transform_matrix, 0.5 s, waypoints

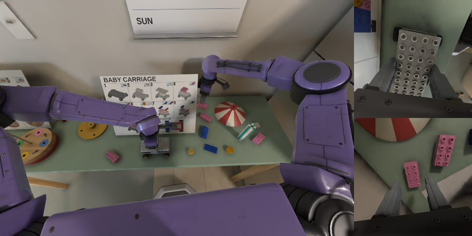R 591 -220 79, 0 0 -100, -88 47 0, 46. L 358 63 60, 1 1 -100, -100 7 -1, 63. Base. Camera 118 -9 619, 55 -7 -83, -12 -99 0
right matrix: -0.471 -0.882 0.002 0.591 -0.882 0.471 -0.002 -0.220 0.001 -0.003 -1.000 0.079; gripper: 0.046
left matrix: -0.074 -0.997 0.006 0.358 -0.997 0.074 0.005 0.063 -0.006 -0.006 -1.000 0.060; gripper: 0.063
base: 0.000 0.000 0.000

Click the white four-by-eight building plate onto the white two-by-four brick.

right matrix: -0.471 -0.882 0.001 0.592 -0.882 0.471 -0.002 -0.220 0.001 -0.002 -1.000 0.079
left matrix: -0.079 -0.997 -0.002 0.357 -0.997 0.079 0.010 0.064 -0.010 0.003 -1.000 0.059; gripper: 0.052
base: 0.000 0.000 0.001
